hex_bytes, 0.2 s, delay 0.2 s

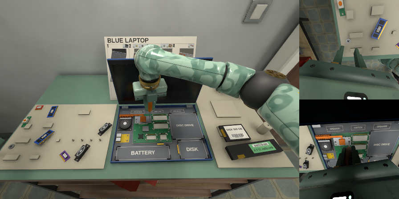R 1 406 334, 0 100 -1, 98 0 21, 16. L -535 425 205, 0 100 0, 96 0 -28, 32. Base. Head -1 47. Camera 508, 0 73 68, 100 0 0

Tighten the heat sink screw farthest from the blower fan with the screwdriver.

7F980E8018087FBD29E7F800800800800800800B6A800800800800800
